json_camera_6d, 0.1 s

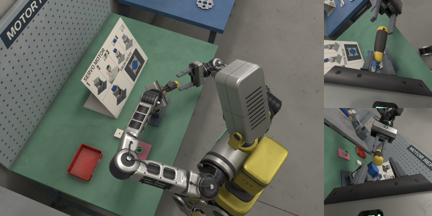R 85 -120 1461, -83 43 -36, -16 -80 -59, 63. L 0 -75 1419, 24 -22 95, 42 90 11, 26. Base. Camera 1442, 4 -49 -87
{"right": {"position": [0.085, -0.120, 1.461], "rotation": [0.532, 0.431, -0.729, -0.158, -0.795, -0.585], "gripper": 0.063}, "left": {"position": [0.000, -0.075, 1.419], "rotation": [0.876, -0.373, -0.305, 0.420, 0.901, 0.105], "gripper": 0.026}, "base": [0.000, 0.000, 0.000]}

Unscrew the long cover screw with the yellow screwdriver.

{"right": {"position": [0.076, -0.115, 1.457], "rotation": [0.535, 0.429, -0.728, -0.159, -0.795, -0.586], "gripper": 0.059}, "left": {"position": [0.000, -0.074, 1.419], "rotation": [0.877, -0.372, -0.305, 0.420, 0.902, 0.105], "gripper": 0.017}, "base": [0.000, 0.000, 0.000]}
